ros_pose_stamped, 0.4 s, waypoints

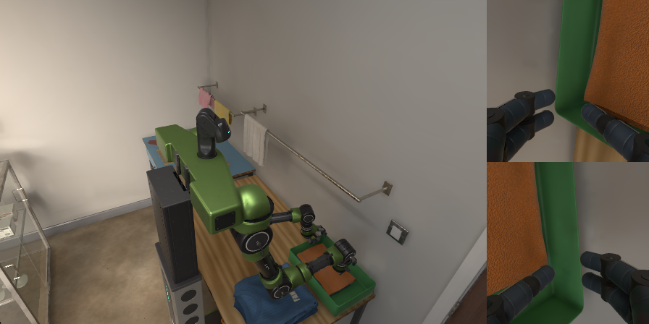R 671 -237 144, 72 11 -68, 68 0 73, 25, tips 0 -22 146, 12 21 147, -12 21 147. L 670 -25 144, 73 -11 -68, -68 0 -73, 26, tips 0 22 145, 12 -21 147, -12 -21 147. Base. Camera -270 -794 1349, 41 73 -54, 88 -48 3
right_pose: {position: {x: 0.6705, y: -0.2369, z: 0.1441}, orientation: {x: 0.631, y: 0.664, z: 0.316, w: 0.245}}
right_gripper: {position: 0.0251}
right_thumb: {thumb_x: 0.0000, thumb_y: -0.0215, thumb_z: 0.1459}
right_index: {index_x: 0.0115, index_y: 0.0207, index_z: 0.1468}
right_middle: {middle_x: -0.0115, middle_y: 0.0207, middle_z: 0.1468}
left_pose: {position: {x: 0.6704, y: -0.0247, z: 0.1444}, orientation: {x: -0.634, y: 0.662, z: -0.316, w: 0.245}}
left_gripper: {position: 0.0256}
left_thumb: {thumb_x: 0.0000, thumb_y: 0.0219, thumb_z: 0.1453}
left_index: {index_x: 0.0115, index_y: -0.0210, index_z: 0.1469}
left_middle: {middle_x: -0.0115, middle_y: -0.0207, middle_z: 0.1469}
base: {forward: 0.0000, left: 0.0000, turn_left: 0.000}

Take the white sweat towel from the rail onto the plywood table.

right_pose: {position: {x: 0.5483, y: -0.2221, z: 0.2215}, orientation: {x: 0.631, y: 0.662, z: 0.319, w: 0.247}}
right_gripper: {position: 0.0328}
right_thumb: {thumb_x: 0.0000, thumb_y: -0.0263, thumb_z: 0.1459}
right_index: {index_x: 0.0115, index_y: 0.0251, index_z: 0.1469}
right_middle: {middle_x: -0.0115, middle_y: 0.0249, middle_z: 0.1468}
left_pose: {position: {x: 0.5478, y: -0.0098, z: 0.2222}, orientation: {x: -0.632, y: 0.662, z: -0.318, w: 0.249}}
left_gripper: {position: 0.0331}
left_thumb: {thumb_x: 0.0000, thumb_y: 0.0264, thumb_z: 0.1453}
left_index: {index_x: 0.0115, index_y: -0.0253, index_z: 0.1470}
left_middle: {middle_x: -0.0115, middle_y: -0.0250, middle_z: 0.1469}
